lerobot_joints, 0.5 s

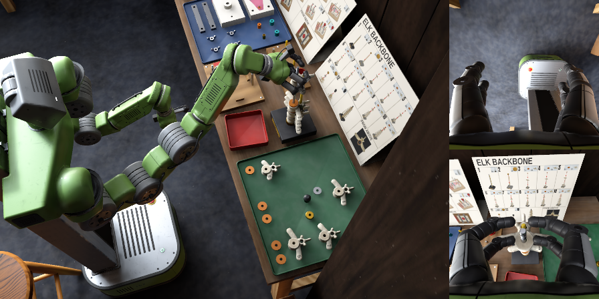R joints -21 66 39 32 15 -103 137, 789 1 1116, 80 0 -60, 0 -100 0, 18, tips 18 -20 129, 18 14 128, -18 22 130, -18 -23 130. L joints -3 -62 95 84 112 157 -155, 343 184 715, 0 0 -100, 0 -100 0, 126, tips 18 74 147, 18 -74 147, -18 -74 147, -18 74 147. Torso joints 479. Base. Camera 401 -746 2196, 7 47 -88, 96 -28 -7
{"right_j1.pos": -21.4, "right_j2.pos": 65.6, "right_j3.pos": 38.7, "right_j4.pos": 32.3, "right_j5.pos": 15.4, "right_j6.pos": -103.5, "right_j7.pos": 136.9, "right_grip.pos": 14, "right_thumb_x.pos": 18.4, "right_thumb_y.pos": -20.0, "right_thumb_z.pos": 128.8, "right_index_x.pos": 18.4, "right_index_y.pos": 13.8, "right_index_z.pos": 127.9, "right_middle_x.pos": -18.4, "right_middle_y.pos": 21.9, "right_middle_z.pos": 130.4, "right_ring_x.pos": -18.4, "right_ring_y.pos": -22.8, "right_ring_z.pos": 130.5, "left_j1.pos": -2.9, "left_j2.pos": -62.5, "left_j3.pos": 94.7, "left_j4.pos": 84.0, "left_j5.pos": 112.1, "left_j6.pos": 157.1, "left_j7.pos": -154.9, "left_grip.pos": 100, "left_thumb_x.pos": 18.4, "left_thumb_y.pos": 74.0, "left_thumb_z.pos": 146.6, "left_index_x.pos": 18.4, "left_index_y.pos": -74.1, "left_index_z.pos": 146.5, "left_middle_x.pos": -18.4, "left_middle_y.pos": -74.1, "left_middle_z.pos": 146.5, "left_ring_x.pos": -18.4, "left_ring_y.pos": 74.1, "left_ring_z.pos": 146.5, "t1.pos": 479.3, "forward.pos": 0.0, "left.pos": 0.0, "turn_left.pos": 0.0}

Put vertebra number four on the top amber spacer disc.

{"right_j1.pos": -21.3, "right_j2.pos": 48.9, "right_j3.pos": 42.8, "right_j4.pos": 40.6, "right_j5.pos": 12.8, "right_j6.pos": -98.1, "right_j7.pos": 135.7, "right_grip.pos": 14, "right_thumb_x.pos": 18.4, "right_thumb_y.pos": -20.3, "right_thumb_z.pos": 129.2, "right_index_x.pos": 18.4, "right_index_y.pos": 13.3, "right_index_z.pos": 127.6, "right_middle_x.pos": -18.4, "right_middle_y.pos": 15.0, "right_middle_z.pos": 127.7, "right_ring_x.pos": -18.4, "right_ring_y.pos": -15.8, "right_ring_z.pos": 128.0, "left_j1.pos": -3.0, "left_j2.pos": -62.5, "left_j3.pos": 94.7, "left_j4.pos": 84.1, "left_j5.pos": 112.1, "left_j6.pos": 157.1, "left_j7.pos": -154.9, "left_grip.pos": 100, "left_thumb_x.pos": 18.4, "left_thumb_y.pos": 74.0, "left_thumb_z.pos": 146.6, "left_index_x.pos": 18.4, "left_index_y.pos": -74.1, "left_index_z.pos": 146.5, "left_middle_x.pos": -18.4, "left_middle_y.pos": -74.1, "left_middle_z.pos": 146.5, "left_ring_x.pos": -18.4, "left_ring_y.pos": 74.1, "left_ring_z.pos": 146.5, "t1.pos": 479.4, "forward.pos": 0.0, "left.pos": 0.1, "turn_left.pos": 0.0}
